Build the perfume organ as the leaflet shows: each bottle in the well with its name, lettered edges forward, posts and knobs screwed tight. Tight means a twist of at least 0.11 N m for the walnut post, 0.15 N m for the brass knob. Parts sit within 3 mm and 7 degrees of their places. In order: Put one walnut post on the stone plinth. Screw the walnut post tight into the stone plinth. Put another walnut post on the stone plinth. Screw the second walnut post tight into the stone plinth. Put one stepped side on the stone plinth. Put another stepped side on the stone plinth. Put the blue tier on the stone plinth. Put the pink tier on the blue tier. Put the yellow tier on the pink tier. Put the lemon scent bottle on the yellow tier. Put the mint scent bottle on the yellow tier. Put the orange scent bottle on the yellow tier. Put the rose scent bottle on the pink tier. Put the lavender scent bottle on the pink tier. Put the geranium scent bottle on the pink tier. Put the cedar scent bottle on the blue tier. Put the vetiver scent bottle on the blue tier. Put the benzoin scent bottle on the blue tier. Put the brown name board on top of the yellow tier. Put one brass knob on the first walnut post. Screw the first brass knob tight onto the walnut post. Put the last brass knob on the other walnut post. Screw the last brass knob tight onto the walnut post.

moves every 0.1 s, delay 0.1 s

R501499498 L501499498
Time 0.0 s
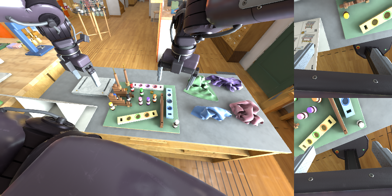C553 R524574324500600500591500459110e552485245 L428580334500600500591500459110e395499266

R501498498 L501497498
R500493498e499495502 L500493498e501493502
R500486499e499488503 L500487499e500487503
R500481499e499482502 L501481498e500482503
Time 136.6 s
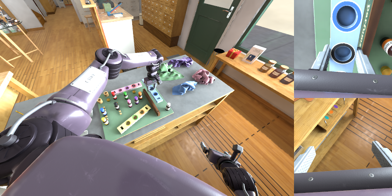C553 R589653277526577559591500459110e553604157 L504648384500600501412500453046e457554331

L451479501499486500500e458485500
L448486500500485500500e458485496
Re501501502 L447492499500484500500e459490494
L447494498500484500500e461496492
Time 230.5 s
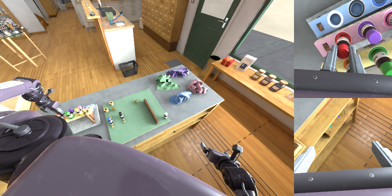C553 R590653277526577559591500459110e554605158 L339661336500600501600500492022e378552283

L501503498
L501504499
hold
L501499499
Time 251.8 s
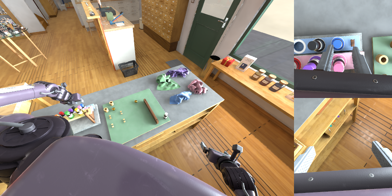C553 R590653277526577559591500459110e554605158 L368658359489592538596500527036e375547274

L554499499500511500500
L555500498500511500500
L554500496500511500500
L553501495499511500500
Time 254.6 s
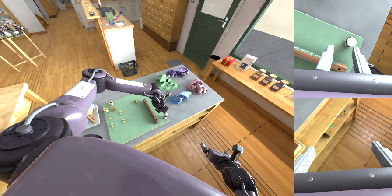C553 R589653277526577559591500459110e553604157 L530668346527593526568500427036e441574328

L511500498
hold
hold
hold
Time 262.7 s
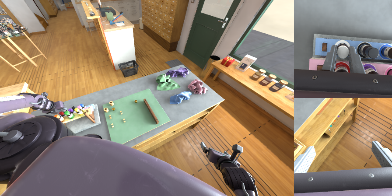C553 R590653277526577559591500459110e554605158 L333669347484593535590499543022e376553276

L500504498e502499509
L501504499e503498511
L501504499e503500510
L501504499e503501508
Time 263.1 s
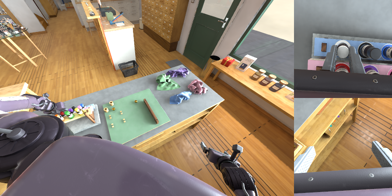C553 R590653277526577559591500459110e554605158 L333671347484593535590499543022e377553279

L501504498e502500508
L501498499e501500502
L501498498e499501499
L500499499e500501500
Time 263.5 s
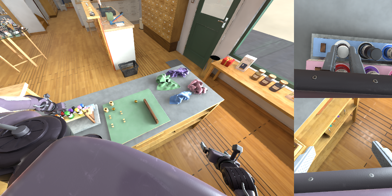C553 R590654277526577559591500459110e554605158 L333673348484592535590500543022e377553282

hold
hold
hold
L501499499500500500510
hold
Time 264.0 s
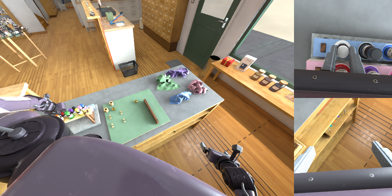C553 R590654277526577559591500459110e554605158 L333673347484593534590499543022e377554281

hold
hold
hold
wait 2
L500491498
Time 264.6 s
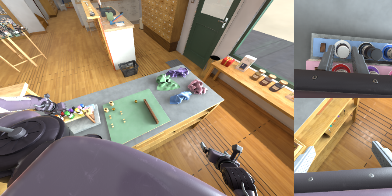C553 R590654277526577559591500459110e554605158 L333673348484593534590499543032e377554281

L501480498
Re500501500 L506472499500503500500e494488481
L515468502499508500500
L528470505498515500500
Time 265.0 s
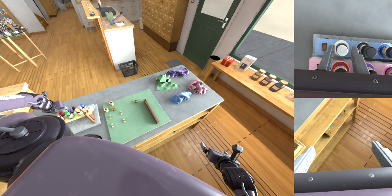C553 R590654277526577559591500459110e554605158 L334666348485593535591499541032e375551275

L542475509498522499500
L551481509497527499500
L555486508496529499500
L556491506496529500500
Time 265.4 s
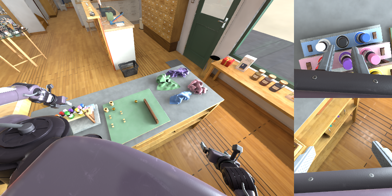C553 R590653277526577559591500459110e554605158 L351655351496594534599500511032e374545269

L557495504497529500500
L557497502497529501500
L557498501497529501500
L556500501497528501500
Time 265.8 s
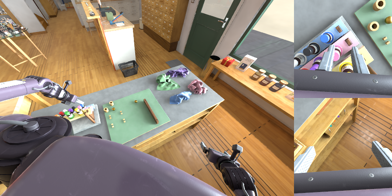C553 R590653277526577559591500459110e554605158 L375652353509596528594500467032e375543272

L555502500497528502500
L556502500497528502500
L556502500497528503500
L555503500498528503500
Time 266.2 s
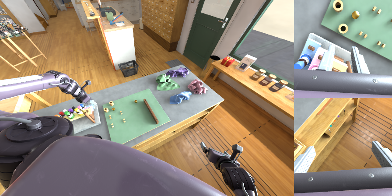C553 R590653277526577559591500459110e554605158 L400653354517597517571500430032e377546279

L554504500498528503500
L554504500499528503500
L554503500499527503500
L554503500499527503500
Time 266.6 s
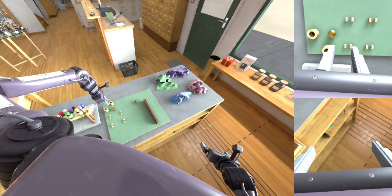C553 R590653277526577559591500459110e554605157 L424655355517598507534500406032e381553291

L554504500500528504500e526515536
L554505500500528504500e530513536
L553503502501527503500e533514534
L553505500501527503500
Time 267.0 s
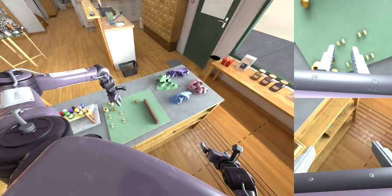C553 R590653277526577559591500459110e554604157 L448657356513599499492500400032e392560306

L553505501502528504500
L553505501502528504500
L553505501502527503500
L553505501502527503500
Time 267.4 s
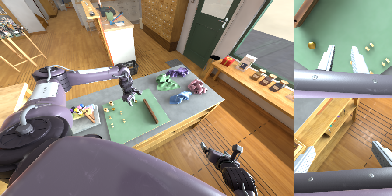C553 R590653277526577559591500459110e553604157 L471659356507600497451500413032e410566320

L552505501503527503500
L548504502503525502500
L542504501502522501500
L532502501502516501500
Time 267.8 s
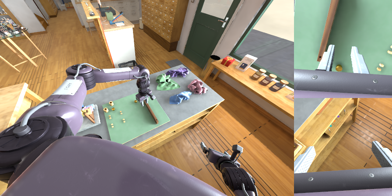C553 R590653277526577559591500459110e553604157 L494662358501600498420500440032e431569328

L521501501502511500500
L511501500501507500500
hold
L500499499
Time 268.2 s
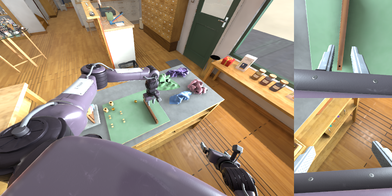C553 R589653277526577559591500459110e553604157 L504663358500600500410500456032e441570329

hold
hold
hold
L499510499
L498522500501499500500
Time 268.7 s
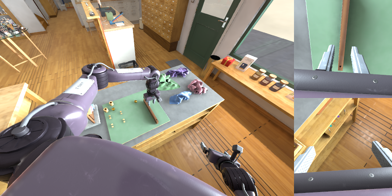C553 R589653277526577559591500459110e553604157 L505663358500600500410500457032e442570329

L499529500
L500531500
L499532499e512512496
L499531499500500499500
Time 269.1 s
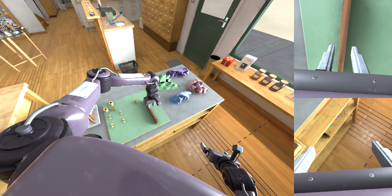C553 R590653277526577559591500459110e553604157 L505673359500600500410500456032e445575328

L500530500
L499529499
L499523499
L499516499
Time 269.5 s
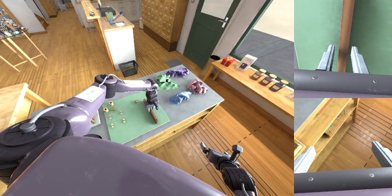C553 R589654277526577559591500459110e553604157 L504689359501600500410500456032e450581326

L500508499
hold
hold
L499499499500500500468
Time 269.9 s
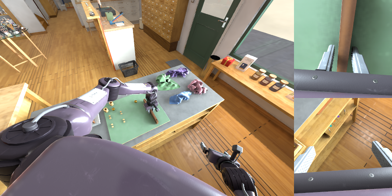C553 R589654277526577559591500459110e553604157 L504694359501600500410501456032e452584324

hold
L500499499
hold
hold
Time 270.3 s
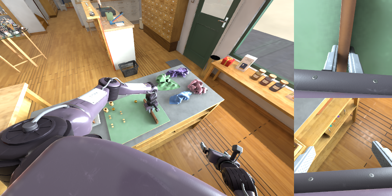C553 R589654277526577559591500459110e553604157 L504694359500600500410500456018e452584324

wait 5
L500499499
hold
hold
hold
R499497499 L500496499
R499490499e501493502 L500490499e502490500
R499483499e501484502 L499482499e503482500
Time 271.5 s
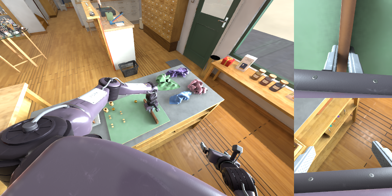C553 R589653277526577559591500459110e553604157 L505694359500600500410500456018e452583324

R500479499e501480502 L499478499e503479499
R500481498e501481502 L499480498e503481499
R499486499e501488502 L499485499e503486499
hold
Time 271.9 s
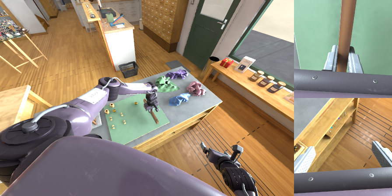C553 R590653277526577559591500459110e553604157 L505694359501600500410501456018e452583324

hold
hold
hold
hold
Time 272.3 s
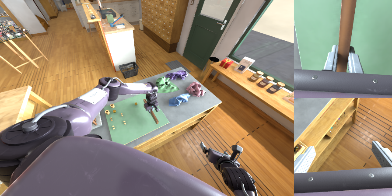C553 R589653277526577559591500459110e553604157 L505694359500600500410500456018e452583324

L495487498500499500500
L489475497500497500500
L476470495500493500500
L463469492500490500500
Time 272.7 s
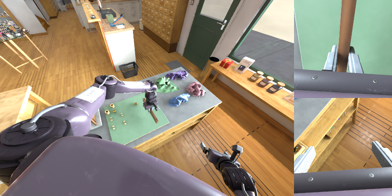C553 R589653277526577559591500459110e552604157 L502689358500600500411501454018e447581326

L456470491500488500500
L453473490499487500500
L453474489499486500500
L453474488500486500500
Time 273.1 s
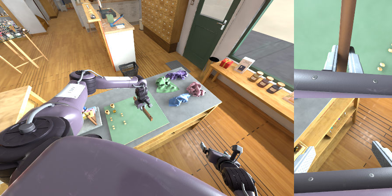C553 R589653277526577559591500459110e553604157 L485676355500600501421501439018e425574325

L453474488500486500500
L453474488499486500500
L453474488499486501500
L454474488500486500500
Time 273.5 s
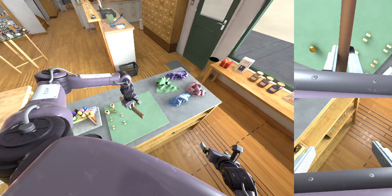C553 R590653277526577559591500459110e553604157 L464665350501600501436501423018e404567316

L453476487500486500500
L452477486500486500500
L453477486499486500500
L452478486499485500500
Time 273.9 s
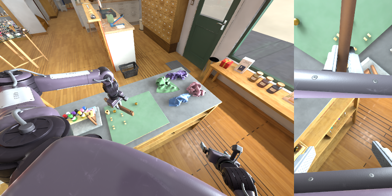C553 R590653277526577559591500459110e553604157 L443654345501600501454501411018e388558302

L452480486500485501500
L451482485500485501500
L450484484500484500500e484486460
L450487484500483500500e487489460
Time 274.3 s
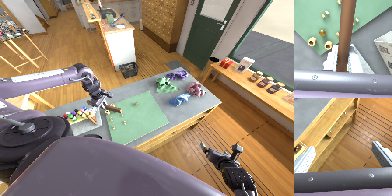C553 R590653277526577559591500459110e554604157 L421645339500600501476501403018e378550285

L450490484500483500500
L449493483500483500500
L449497482500483500500
L449499482500483501500
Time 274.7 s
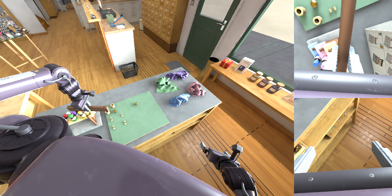C553 R590653277526577559591500459110e554605158 L398641332500600501503501400018e374545268

L449501482500483501500
L451502482500483500500e500496482
L457503484500485500500e500500487
L464503487500488501500e500500491
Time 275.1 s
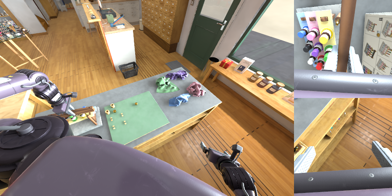C553 R590653277526577559591500459110e554605158 L376642325500600500529500404018e374541258

L474502490500491501500
L483501493500494500500
L492500496500497500500
hold
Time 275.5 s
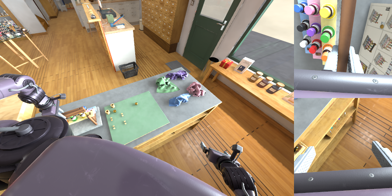C553 R590653277526577559591500459110e554605158 L363644321500600500543500410018e374541255

hold
hold
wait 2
L502499499
hold
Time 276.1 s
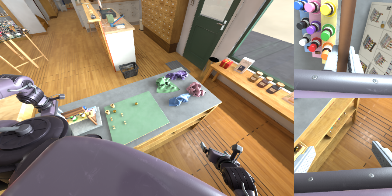C553 R590653277526577559591500459110e554605158 L363644320500600500543500410018e374541255

hold
hold
L501500499
L501502499
L501503500
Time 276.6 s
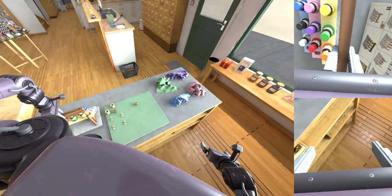C553 R590653277526577559591500459110e554605158 L363644320500600500543500410018e374541255

L500503500
L500503499
L501504498
L501504498
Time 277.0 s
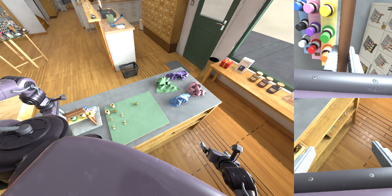C553 R590653277526577559591500459110e554605158 L363647321500600500543500410018e374541256

L501499499
hold
hold
hold
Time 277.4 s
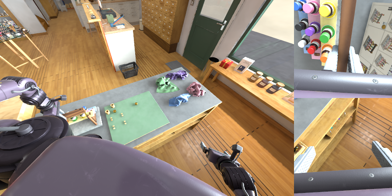C553 R590653277526577559591500459110e554605158 L363647321500600500543500410018e374542257

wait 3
L500497499500500501500
L500496499499500502500
L501495499
L501494499
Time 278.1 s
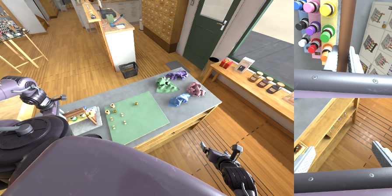C553 R590653277526577559591500459110e554605158 L363646321499600499543500410018e374541257

L501494498
L501495498
L501496499
hold
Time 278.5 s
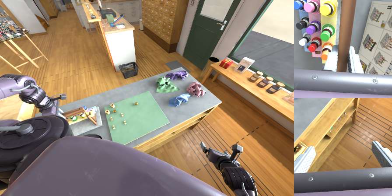C553 R590653277526577559591500459110e554605158 L363644321498600499543500410018e374541256

hold
hold
L501500499
L503501500501500499500
L503502500501500498500
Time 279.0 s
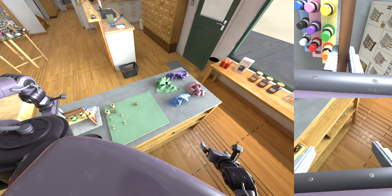C553 R590653277526577559591500459110e554605158 L363644321498600499543500410018e374541256

L503503500
L502504500501501499500
L501504499
L501503499
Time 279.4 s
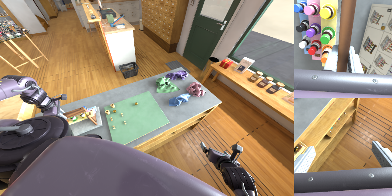C553 R590653277526577559591500459110e554605158 L364646321501600500543500410018e374541257

L501503499
L501502499
hold
hold
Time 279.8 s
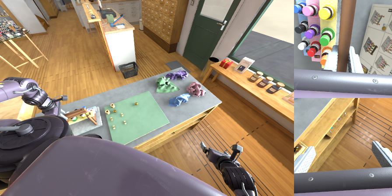C553 R590653277526577559591500459110e554605158 L364648321501600501542500409018e374542257

hold
L500499498500499501500
L500500498499499502500
L501501498
L501502499499500501500
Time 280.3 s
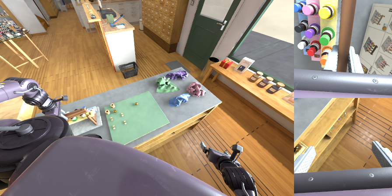C553 R590653277526577559591500459110e554605158 L364648321500600500543500410018e374542258

L500503499
L500504498
L501504498
L501504499
